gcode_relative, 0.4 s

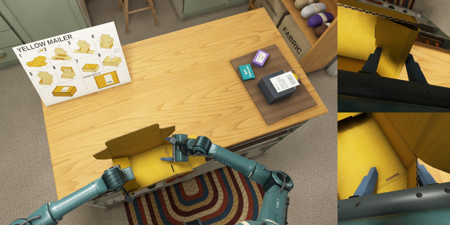R 484 -95 24, 33 64 -69, 94 -30 17, 70. L 422 101 56, 18 -3 -98, -3 100 -4, 50. Base. Camera 204 -23 1139, 36 -12 -92, -32 -95 0

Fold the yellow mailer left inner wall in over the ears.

T2 G91 G1 X0.4 Y1.8 Z-17.3 A1.6 B0.1 C0.7 S50.0
